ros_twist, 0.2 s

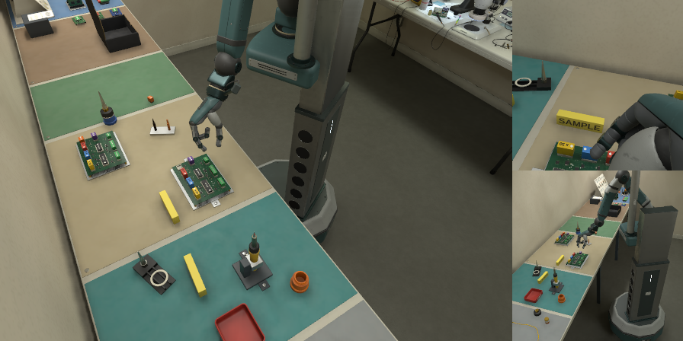R 49 524 153, -45 26 -86, 64 76 -10, 16, tips 15 25 124, 15 68 125, 7 43 73. Base. Camera -426 1075 849, 33 -57 -75, -86 -51 1

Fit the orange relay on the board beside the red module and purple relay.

twist: {linear: {x: 0.197, y: -0.100, z: 0.060}, angular: {x: -0.28, y: 0.43, z: -0.92}}
gripper: {position: 0.016}
thumb: {thumb_x: 0.000, thumb_y: 0.000, thumb_z: 0.000}
index: {index_x: 0.000, index_y: 0.000, index_z: 0.000}
middle: {middle_x: 0.000, middle_y: 0.000, middle_z: 0.000}
cmd_vel: {linear: {x: 0.000, y: 0.000}, angular: {z: 0.00}}
